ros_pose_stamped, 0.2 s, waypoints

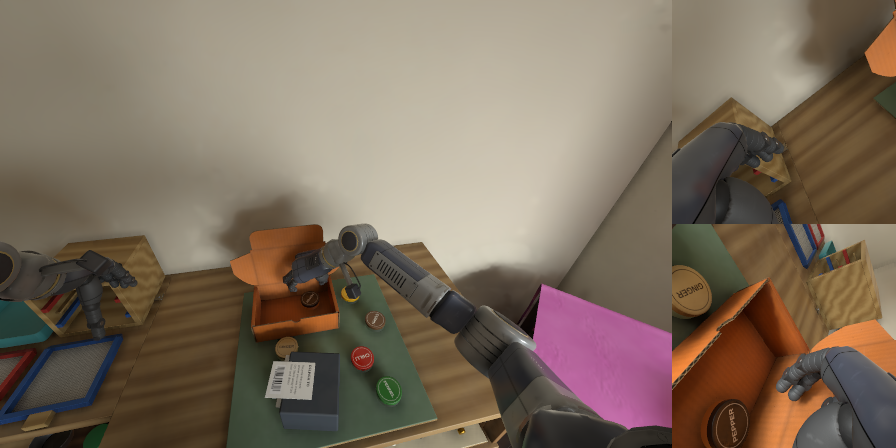R 631 -38 100, 42 0 -91, -1 100 0, 60, tips 15 9 125, 23 84 125, 6 85 126, -10 40 62, -22 40 56. L 517 328 239, 0 0 -100, -100 0 0, 96, tips 15 12 123, 21 -106 124, 4 -106 125, -13 -107 122, -28 -104 102. Base. Camera 121 -16 644, 81 -16 -56, -19 -98 0
right_pose: {position: {x: 0.6307, y: -0.0378, z: 0.0998}, orientation: {x: -0.003, y: 0.976, z: 0.001, w: 0.218}}
right_gripper: {position: 0.0603}
right_thumb: {thumb_x: 0.0151, thumb_y: 0.0090, thumb_z: 0.1246}
right_index: {index_x: 0.0234, index_y: 0.0840, index_z: 0.1252}
right_middle: {middle_x: 0.0062, middle_y: 0.0846, middle_z: 0.1257}
right_ring: {ring_x: -0.0097, ring_y: 0.0404, ring_z: 0.0616}
right_little: {little_x: -0.0215, little_y: 0.0396, little_z: 0.0558}
left_pose: {position: {x: 0.5166, y: 0.3282, z: 0.2391}, orientation: {x: 0.707, y: -0.707, z: 0.000, w: 0.001}}
left_gripper: {position: 0.0960}
left_thumb: {thumb_x: 0.0151, thumb_y: 0.0120, thumb_z: 0.1231}
left_index: {index_x: 0.0211, index_y: -0.1057, index_z: 0.1242}
left_middle: {middle_x: 0.0040, middle_y: -0.1062, middle_z: 0.1253}
left_ring: {ring_x: -0.0125, ring_y: -0.1069, ring_z: 0.1215}
left_little: {little_x: -0.0281, little_y: -0.1044, little_z: 0.1022}
base: {forward: 0.0000, left: 0.0000, turn_left: 0.000}

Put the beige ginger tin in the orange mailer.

right_pose: {position: {x: 0.6031, y: -0.0222, z: 0.1098}, orientation: {x: -0.004, y: 0.977, z: -0.002, w: 0.215}}
right_gripper: {position: 0.0604}
right_thumb: {thumb_x: 0.0152, thumb_y: 0.0089, thumb_z: 0.1246}
right_index: {index_x: 0.0229, index_y: 0.0833, index_z: 0.1252}
right_middle: {middle_x: 0.0061, middle_y: 0.0840, middle_z: 0.1258}
right_ring: {ring_x: -0.0098, ring_y: 0.0405, ring_z: 0.0638}
right_little: {little_x: -0.0214, little_y: 0.0394, little_z: 0.0570}
left_pose: {position: {x: 0.5167, y: 0.3281, z: 0.2386}, orientation: {x: 0.707, y: -0.707, z: 0.000, w: 0.001}}
base: {forward: 0.0004, left: 0.0001, turn_left: -0.001}
